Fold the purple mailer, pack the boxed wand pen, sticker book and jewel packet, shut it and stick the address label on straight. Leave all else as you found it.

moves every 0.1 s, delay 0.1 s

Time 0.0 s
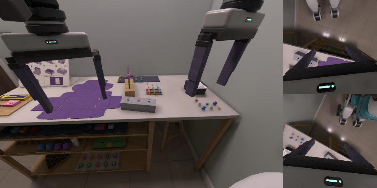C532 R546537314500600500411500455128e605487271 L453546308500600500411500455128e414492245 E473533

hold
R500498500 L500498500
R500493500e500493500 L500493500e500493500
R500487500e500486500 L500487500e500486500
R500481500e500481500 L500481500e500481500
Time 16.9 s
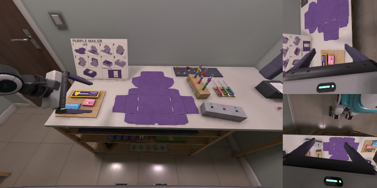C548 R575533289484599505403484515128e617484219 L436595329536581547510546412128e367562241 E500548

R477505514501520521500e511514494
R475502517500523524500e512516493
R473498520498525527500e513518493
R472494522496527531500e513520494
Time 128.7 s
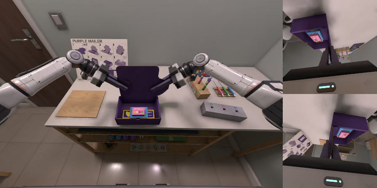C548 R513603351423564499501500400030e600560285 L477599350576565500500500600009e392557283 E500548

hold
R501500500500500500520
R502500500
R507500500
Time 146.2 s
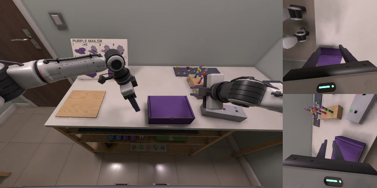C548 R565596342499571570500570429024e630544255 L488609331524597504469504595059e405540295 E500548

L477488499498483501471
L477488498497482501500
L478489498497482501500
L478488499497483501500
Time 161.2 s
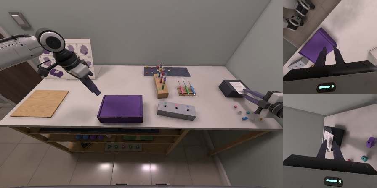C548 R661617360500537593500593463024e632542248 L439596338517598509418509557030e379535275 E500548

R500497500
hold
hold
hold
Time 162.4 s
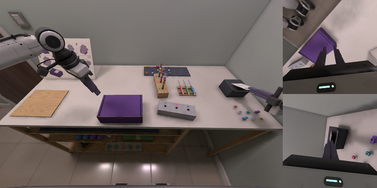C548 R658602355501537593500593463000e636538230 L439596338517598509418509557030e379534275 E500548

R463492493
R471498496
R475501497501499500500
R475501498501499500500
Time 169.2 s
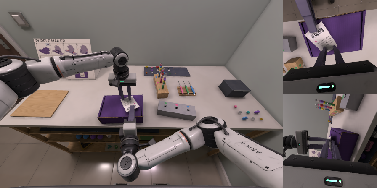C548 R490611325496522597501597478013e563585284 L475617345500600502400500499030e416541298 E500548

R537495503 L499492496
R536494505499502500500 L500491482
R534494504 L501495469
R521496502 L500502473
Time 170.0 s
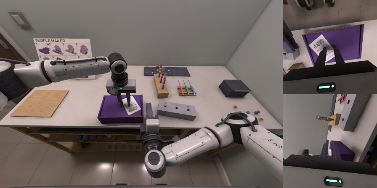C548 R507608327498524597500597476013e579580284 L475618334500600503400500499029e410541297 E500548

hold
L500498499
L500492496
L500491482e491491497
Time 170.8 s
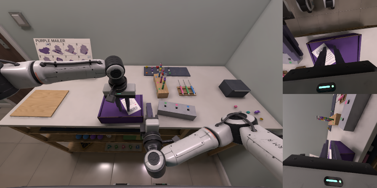C548 R507608327498524597500597476013e579580284 L476616323500600503400500499030e406540295 E500548

L500509498
L500505500
hold
hold
hold
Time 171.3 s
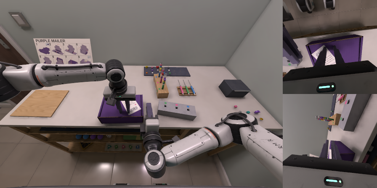C548 R507608327498524597500597476013e579580284 L476618323500600503400500499029e406541295 E500548

R489505493499500500488 L500497500500500500521
R479510486499499500500 L500492500500501500540
R483512489 L501491503500507501540
R494512496e493503498 L503496506500514501540
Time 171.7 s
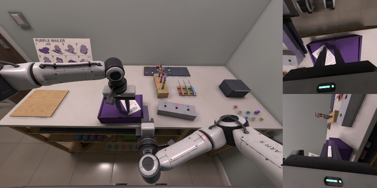C548 R502612323498525597501597475012e573584283 L476615323500600503400500503037e406540295 E500548

R500511500 L505499507500517501535
R500510501 L504500507500517501500
R500510500 L504500506500517500500
R500511500 L503499507500517500500
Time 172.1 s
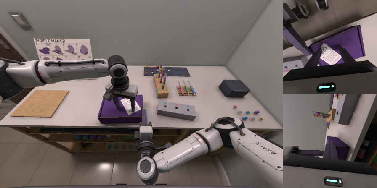C548 R501615323497523597500597477000e572585283 L477615326500600503404499528072e408540296 E500548

R501511500 L504500507500517501500
L504500508501517501500
L504500508500517500500
L503500508500517500500
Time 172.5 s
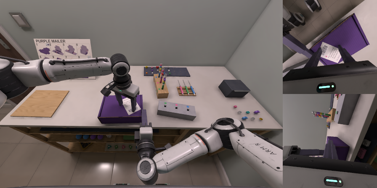C548 R501615323497521598499598479000e572586283 L479615329500600503415498552072e411540297 E500548

L504500508500517501500e505495502
L504500508500517501500
L504500508500517501500
L504500508500517500500
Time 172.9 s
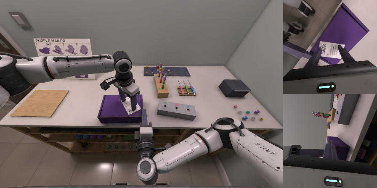C548 R501615323497521598499598479000e572585283 L481614332499600503431497572072e414538298 E500548

L504500508501518500500
L503500507501516500500
L502504504500510500500
L501509502
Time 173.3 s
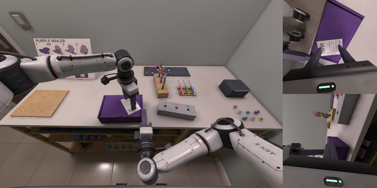C548 R501615323497521598499598479000e572585283 L482615334500600504449497586072e415539299 E500548

L500512502
L499512501
L499508501
hold
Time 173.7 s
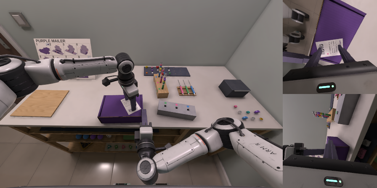C548 R501615324497521598499598479000e572586283 L482617335501600504449497586072e415540299 E500548

hold
L498507501500502501500
L497507502500505501500
L495507502501507501500
L494507501501508501500
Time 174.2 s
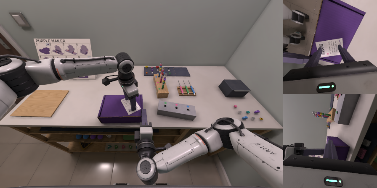C548 R501615323497521598499598479000e572586283 L482617335500600503453497588073e415540299 E500548

L492508501500508502500
L491508501500508502500
L492507501500506501500
L493508501500505501500
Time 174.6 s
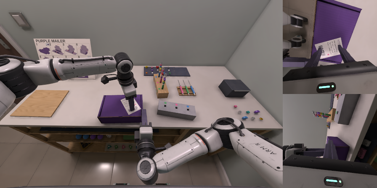C548 R501615323497521598499598479000e572585283 L481617335501600503463497593072e414540299 E500548

hold
hold
L495498500500500502507e497493499
L495490500500497502516
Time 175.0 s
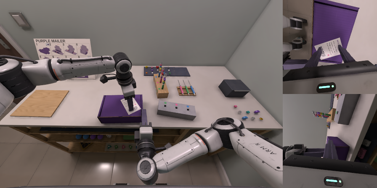C548 R501615323497521598499598479000e572585283 L480617335501600503466497594072e414540298 E500548

L500488501501481500500
L502495501500464499500
L502500501500456498500
L502501501500454498500e500499500
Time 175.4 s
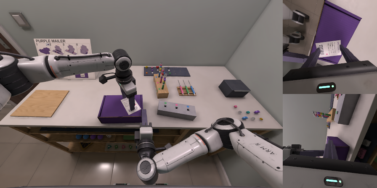C548 R501615323497521598499598479000e572586283 L480614335500600504435497576088e414539298 E500548

L502500501500454498500
L502500501500454498500
L502501501500454498500
L502501501500454498500e503500501
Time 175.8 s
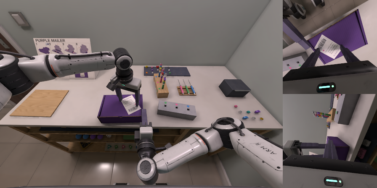C548 R501614323497521598499598479000e572585283 L481613335500600504401499516088e414539299 E500548

L502501501500454498500
L502501502500457498500
L501501501500474499500
L500501501500491500500
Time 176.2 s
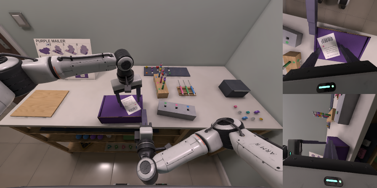C548 R501615323497521598499598479000e572586283 L482614335500600504411502454088e415540299 E500548

L500506501
L500511501
L500514500
L500512501
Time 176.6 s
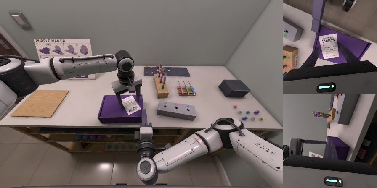C548 R501615323497521598499598479000e572586283 L482617335499600504413501451088e416542299 E500548

L500508501
hold
hold
L500507501500500500492
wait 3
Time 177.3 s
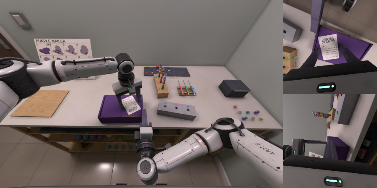C548 R501615324497521598499598479000e572586283 L482618335499600504413501451088e416542299 E500548

hold
L500508501500500499500
L500507501499500499494
hold
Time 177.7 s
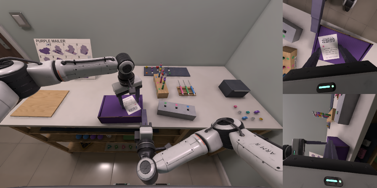C548 R501615324497521598499598479000e572586283 L482618336500600504413502451076e416542299 E500548

L499508500
hold
L499508500500501501492
hold
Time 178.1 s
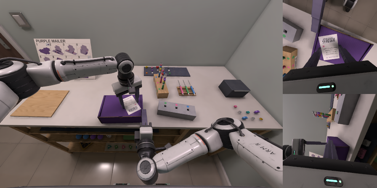C548 R501615324497521598499598479000e572586283 L482618335500600504413502451070e415542299 E500548

hold
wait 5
L500501501
L502496499500500500460
L509494493501500500460e502493501
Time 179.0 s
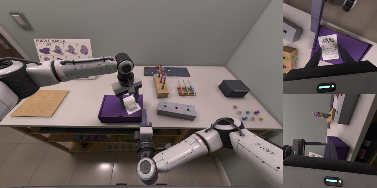C548 R501615323497521598499598479000e572586283 L482617335500600504413502451067e415542299 E500548

L514495486501499500460
L518498484500500500460
L517501485500500500460
L510503490500500500462
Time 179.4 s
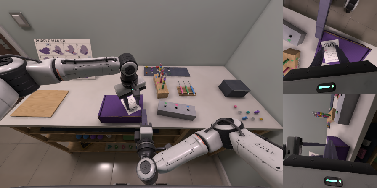C548 R501615323497521598499598479000e572586283 L488615329500600505413502451027e418540300 E500548

L503504497
L500504501
L500505501
L500507501
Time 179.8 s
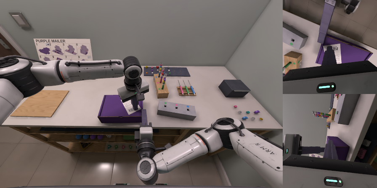C548 R501615323497521598499598479000e572586283 L490617327500600505413503451000e419541300 E500548

L500509501
L500509501
L500512501
L500513501
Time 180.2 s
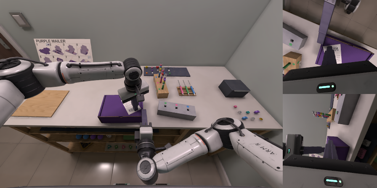C548 R501615324497521598499598479000e572586283 L490618328500600505413503451000e419542300 E500548

hold
hold
L498513500500502501500
L496513498500505501500
L494513497499506501500
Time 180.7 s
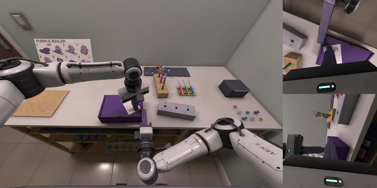C548 R501615324497521598499598479000e572586283 L490618328501600506411503454000e419542300 E500548

L492513496499506501500
L491513496499506502500
L489513495499506503500
L487513495499506503500
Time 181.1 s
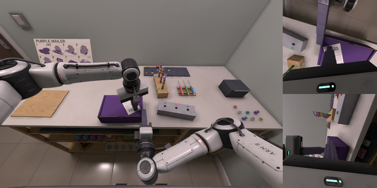C548 R501615323497521598499598479000e572586283 L489618327502600506408505462000e417542299 E500548

L486513495498505503500
hold
L489513496498501504500
hold
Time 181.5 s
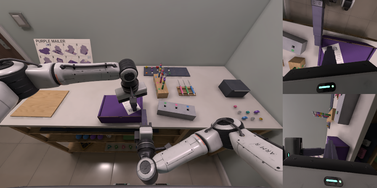C548 R501615324497521598499598479000e572586283 L488618326503600506406505466000e415542299 E500548

hold
L495504498
L497495499499503503500e505493502
L495492496501513503500e498491500
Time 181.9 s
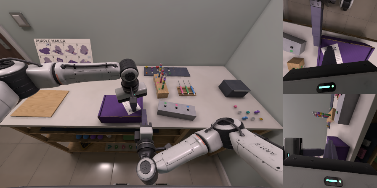C548 R501615323497521598499598479000e572585283 L487617325500600505405502468000e416541299 E500548

L490493491502523503500e488489497
L485497488502528503500
L485497488502530502500
L485498487503530503500
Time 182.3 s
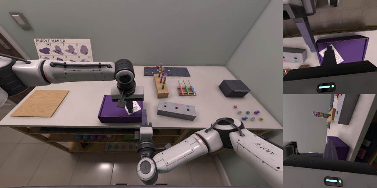C548 R501615323497521598499598479000e572586283 L482615321500600509400499506000e410538297 E500548

L484500485503529504500
L483501484503529504500
L483502483503529504500
L483503482503529504500e482495491
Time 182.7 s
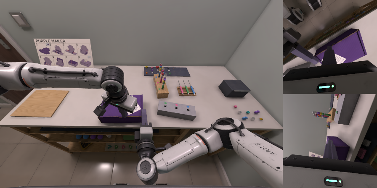C548 R501615323497521598499598479000e572586283 L475614313500599515413492549000e402536293 E500548

L484504483503526504500e485494491
L490507490501516503500
L496511498
L499513502
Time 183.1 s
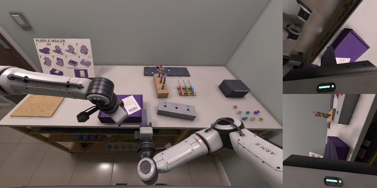C548 R501615323497521598499598479000e572585283 L470617308500598518429487569000e397536291 E500548

L500511503500500500500
L500507502
L500503502
hold
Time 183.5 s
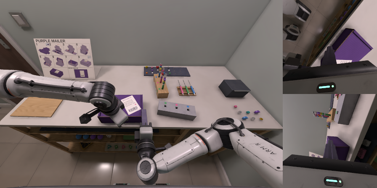C548 R501615323497521598499598479000e572585283 L470620309500598518429487569000e398537291 E500548

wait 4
L501501502
hold
hold
hold
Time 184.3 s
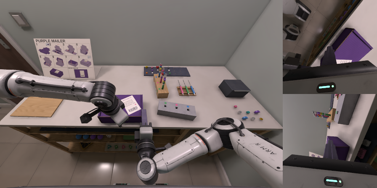C548 R501615323497521598499598479000e572585283 L471620309500598518429487569000e398537291 E500548

L499501502
L499501505
L500501506
L500500506
L500500505
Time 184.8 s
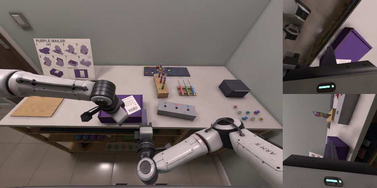C548 R501615323497521598499598479000e572585283 L471620311500598518429487569000e398537291 E500548

L500500505
L500501505
L500501504
L500501505
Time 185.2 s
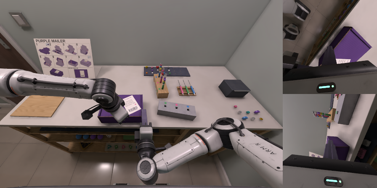C548 R501615323497521598499598479000e572586283 L470620313500598518429488569000e398537291 E500548

L500501505
R500501501500500500500 L500501501500500500500
hold
hold
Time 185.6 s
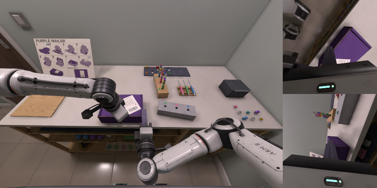C548 R501614323497520598498598480000e572586282 L471620312500599517429488569000e398537291 E500548

hold
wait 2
R500504500
R500506500 L500500502
R500508500 L500500503
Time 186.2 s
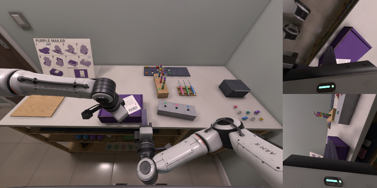C548 R501615323497520598498598480000e572586282 L470620313500598517429488569000e398537291 E500548

R501509500 L500500504
hold
L501500504
L501499504
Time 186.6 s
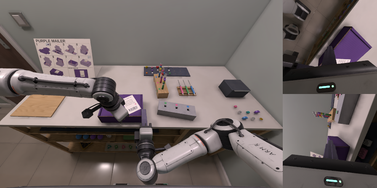C548 R501615324497519598498598481000e572586282 L470620313500599517429488569000e398537291 E500548

L500497504
L500495503
L501494502
L501493502
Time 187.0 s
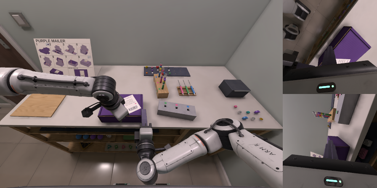C548 R501615323497519598498598481000e572586282 L470618313500599517429488569000e398536291 E500548

L501492502
L500492503
L500491503
L500491503
